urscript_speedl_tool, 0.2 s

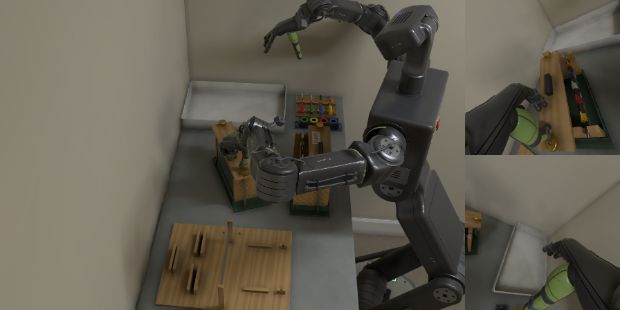R 162 1060 1701, 0 100 0, -92 0 39, 96, tips 15 -12 123, 21 106 124, 4 106 125, -13 107 122, -28 104 102. L 8 1214 1328, 0 100 0, 61 0 -79, 33, tips 13 -27 123, 23 -75 126, 6 -75 125, -10 -40 66, -21 -39 59. Base. Camera 1390, -1 67 74, 100 1 0

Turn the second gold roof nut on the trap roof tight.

speedl(in_tool([0.000, 0.000, 0.000, 0.00, 0.00, 0.00]), a=5) # right
rq_move(0) # right
set_thumb([0.000, 0.000, 0.000]) # right
set_index([0.000, 0.000, 0.000]) # right
set_middle([0.000, 0.000, 0.000]) # right
set_ring([0.000, 0.000, 0.000]) # right
set_little([0.000, 0.000, 0.000]) # right
speedl(in_tool([0.028, 0.040, 0.000, 0.00, 0.00, 0.00]), a=5) # left
rq_move(154) # left
set_thumb([0.001, 0.008, -0.001]) # left
set_index([0.000, 0.000, 0.000]) # left
set_middle([0.000, 0.000, 0.000]) # left
set_ring([0.000, 0.000, 0.000]) # left
set_little([0.000, 0.000, 0.000]) # left
set_base([0.000, 0.000, 0.00])
